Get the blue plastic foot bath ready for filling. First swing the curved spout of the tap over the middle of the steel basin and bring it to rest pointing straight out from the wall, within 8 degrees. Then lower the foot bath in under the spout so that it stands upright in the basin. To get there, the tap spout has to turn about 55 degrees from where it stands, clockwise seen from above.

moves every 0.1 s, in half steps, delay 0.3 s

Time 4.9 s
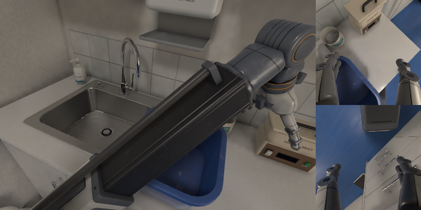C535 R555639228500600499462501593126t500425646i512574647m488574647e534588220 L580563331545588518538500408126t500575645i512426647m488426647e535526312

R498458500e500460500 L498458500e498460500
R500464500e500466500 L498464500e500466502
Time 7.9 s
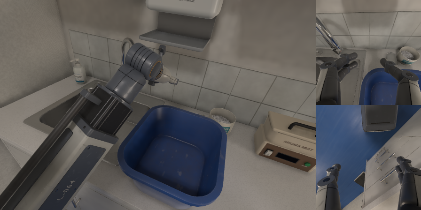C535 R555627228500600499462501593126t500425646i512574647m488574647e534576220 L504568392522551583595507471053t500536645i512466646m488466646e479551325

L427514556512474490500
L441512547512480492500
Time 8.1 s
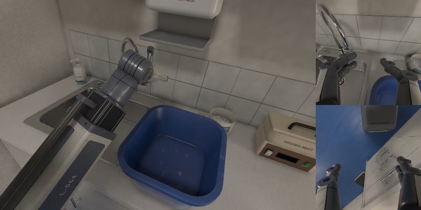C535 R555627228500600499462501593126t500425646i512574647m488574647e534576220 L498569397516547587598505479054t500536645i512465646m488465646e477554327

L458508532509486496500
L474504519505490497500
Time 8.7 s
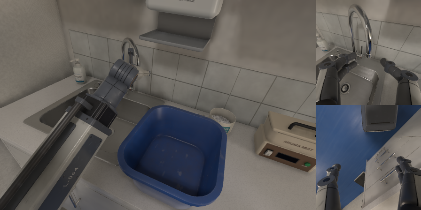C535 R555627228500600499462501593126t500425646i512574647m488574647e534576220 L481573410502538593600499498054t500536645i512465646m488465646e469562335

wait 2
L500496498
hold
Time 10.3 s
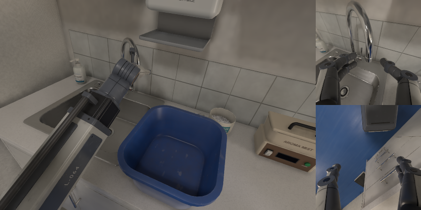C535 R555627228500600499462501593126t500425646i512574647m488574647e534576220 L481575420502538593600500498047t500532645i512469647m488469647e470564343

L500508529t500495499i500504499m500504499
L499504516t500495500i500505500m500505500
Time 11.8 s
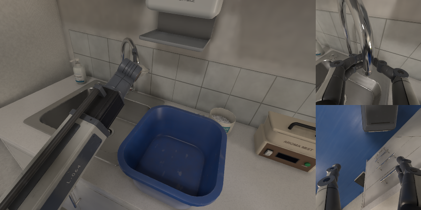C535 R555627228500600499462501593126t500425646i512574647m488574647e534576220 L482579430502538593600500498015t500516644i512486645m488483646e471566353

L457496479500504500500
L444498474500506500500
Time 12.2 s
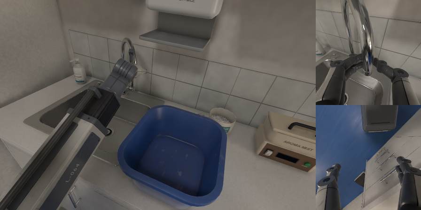C535 R555627228500600499462501593126t500425646i512574647m488574647e534576220 L478579428503538593600500497014t500516644i512486645m488483646e468566351

L424498484500506500500
L424498490500506500500t500494499i500503499m500511496
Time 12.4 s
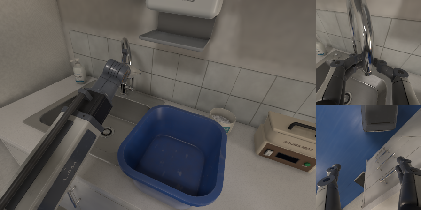C535 R555627228500600499462501593126t500425646i512574647m488574647e534576220 L470579425506538592600500493014t500515644i512487645m488482647e459567347

L424498494500506498500
L422496500500504498500i500503499m500511496
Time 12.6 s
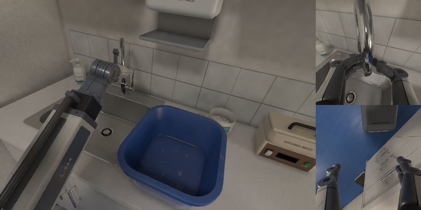C535 R555627228500600499462501593126t500425646i512574647m488574647e534576220 L462579424509537592600500491013t500514643i512487645m488482646e451567346

L425496505500504500500t500493498m500511496
L433496508500504500500t500492497
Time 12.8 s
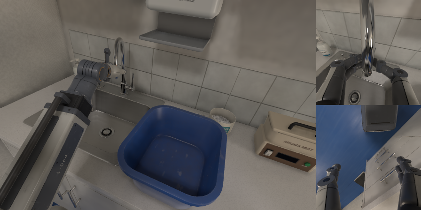C535 R555627228500600499462501593126t500425646i512574647m488574647e534576220 L454579424511537592599500488012t500515644i512488645m488483646e444568345

L445498509500504500500t500493498m500508498
L460498506t500498499i500501500m500502499
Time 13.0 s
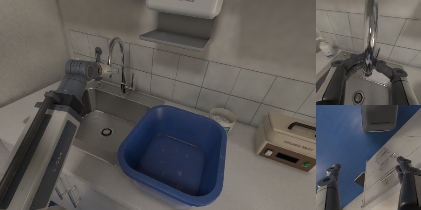C535 R555627228500600499462501593126t500425646i512574647m488574647e534576220 L448579424512537592599500487012t500515645i512488645m488484646e441568345

L475498501t500501500i500499500m500499500
L488498498498500500500t500502500i500498500m500498500
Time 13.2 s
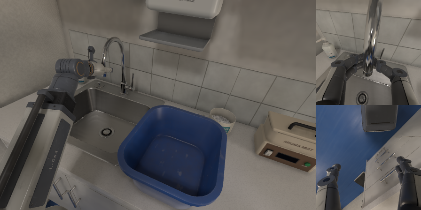C535 R555627228500600499462501593126t500425646i512574647m488574647e534576220 L442579426514537592599500485012t500515645i512488645m488484646e435568347

L495498497t500502500i500496500m500496500
Lt500503499i500495500m500495500
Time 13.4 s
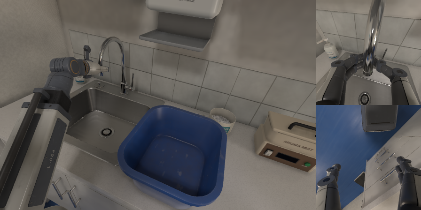C535 R555627228500600499462501593126t500425646i512574647m488574647e534576220 L438579427515537592599500484015t500517645i512488645m488483647e430568348

Lt500508499i500490501m500493500
Lt500509499i500491501m500494500
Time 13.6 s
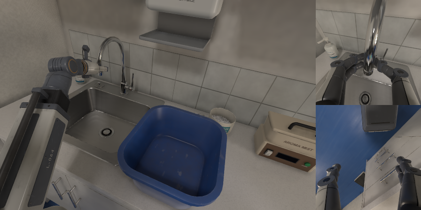C535 R555627228500600499462501593126t500425646i512574647m488574647e534576220 L438579427515537592599499484017t500519646i512486645m488482647e430567348

Lt500507500i500493501
Li500494501m500496500
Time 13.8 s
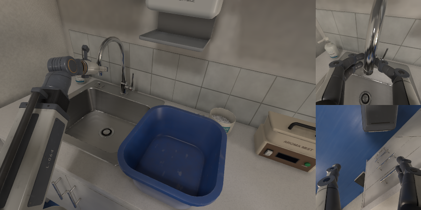C535 R555627228500600499462501593126t500425646i512574647m488574647e534576220 L438579427515537592599499484024t500522645i512482645m488478647e430567348

L497496493t500509501i500488501m500489500
L495492483498500502500
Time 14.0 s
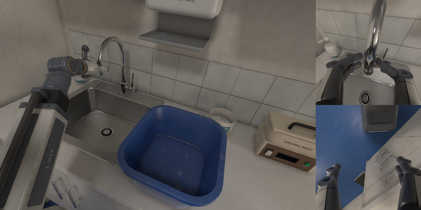C535 R555627228500600499462501593126t500425646i512574647m488574647e534576220 L437579427515537592599499484035t500528645i512477646m488475647e430567348

L493488468493500503500t500507500i500491500
L493484454489502504500
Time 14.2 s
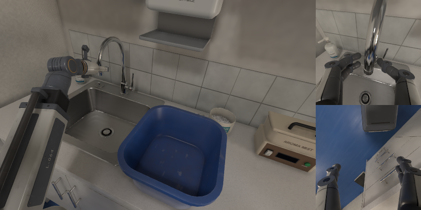C535 R555627228500600499462501593126t500425646i512574647m488574647e534576220 L437579426515538592599499484040t500530645i512473647m488472647e430567348

L500482441487508512500
L508482434488516520500
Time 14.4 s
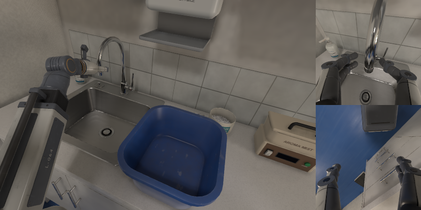C535 R555627228500600499462501593126t500425646i512574647m488574647e534576220 L437578424514539591599500484051t500535646i512467647m488466647e429567347

L516488442490520527500
L524492456494524527500
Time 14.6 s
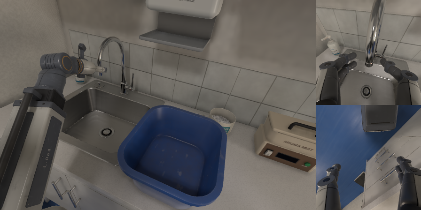C535 R555627228500600499462501593126t500425646i512574647m488574647e534576220 L437576417515544589598503482055t500537645i512464647m488465647e429563342

L529496467496524528500
L530498474496524530500
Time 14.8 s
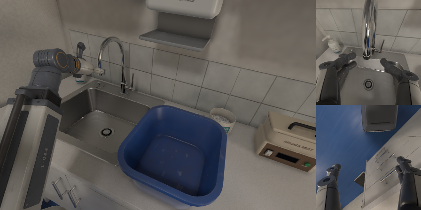C535 R555627228500600499462501593126t500425646i512574647m488574647e534576220 L438575412516548586597509477055t500537645i512464647m488464647e429561340

L532500476496526530500
L532498474498526528500
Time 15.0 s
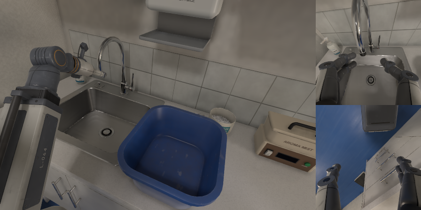C535 R555627228500600499462501593126t500425646i512574647m488574647e534576220 L441575407519552583592520466055t500537645i512464647m488464647e431558336

L530498474499526526500
L530498474499526526500
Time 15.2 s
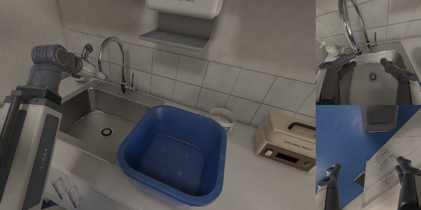C535 R555627228500600499462501593126t500425646i512574647m488574647e534576220 L445575405520555581586530458055t500537645i512464647m488464647e433557336

L530498476499528526500
L528500475500528527500
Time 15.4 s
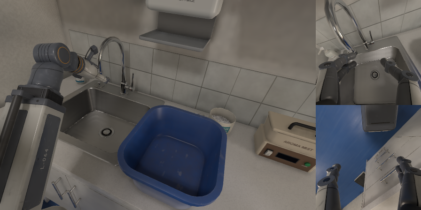C535 R555627228500600499462501593126t500425646i512574647m488574647e534576220 L448576402522558579578538450055t500537645i512464647m488464647e434556334

L528500475500528527500
L526500473499528524500
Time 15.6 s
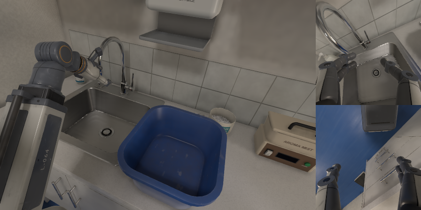C535 R555627228500600499462501593126t500425646i512574647m488574647e534576220 L451576399524560576569545443055t500537645i512464647m488464647e436555334

L526502473499528524500
L526502473501530525500
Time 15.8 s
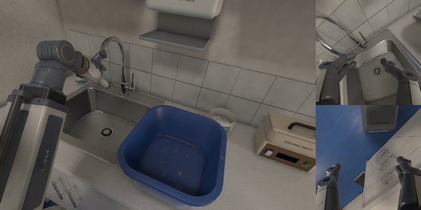C535 R555627228500600499462501593126t500425646i512574647m488574647e534576220 L454576397525562574558551437055t500537645i512464647m488464647e438554333

L528502475501530523500
L526502475499530522500
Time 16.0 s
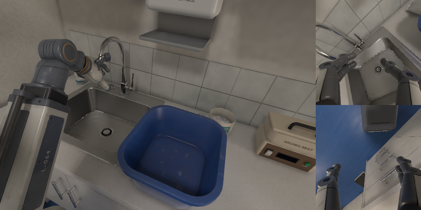C535 R555627228500600499462501593126t500425646i512574647m488574647e534576220 L457576395527565572549555432055t500537645i512464647m488464647e438553332

L524502474501530523500
L524502472502530521500
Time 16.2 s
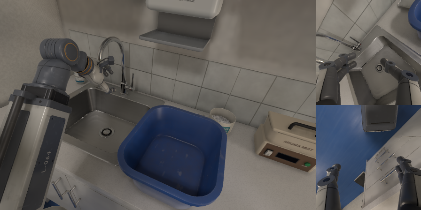C535 R555627228500600499462501593126t500425646i512574647m488574647e534576220 L460577392528567569536559428055t500537645i512464647m488464647e440553331

L524504472502532521500
L524504474502532521500
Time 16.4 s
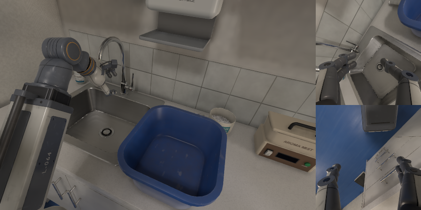C535 R555627228500600499462501593126t500425646i512574647m488574647e534576220 L462577389530569566523562425055t500537645i512464647m488464647e441552331

L523504476502532521500
L522504474502532519500
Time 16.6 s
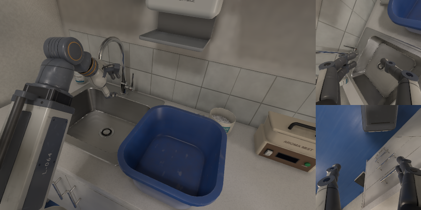C535 R555627228500600499462501593126t500425646i512574647m488574647e534576220 L465578386532571563510564423055t500537645i512464647m488464647e443552330

L522504474504532519500
L522504474504532519500
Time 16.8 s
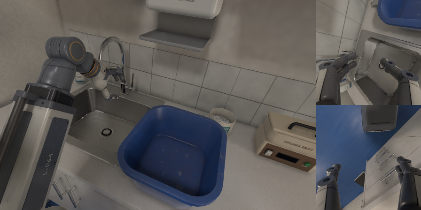C535 R555627228500600499462501593126t500425646i512574647m488574647e534576220 L468579384533573560496564424055t500537645i512464647m488464647e444551329

L519504476503534517500
L519506476503534517500
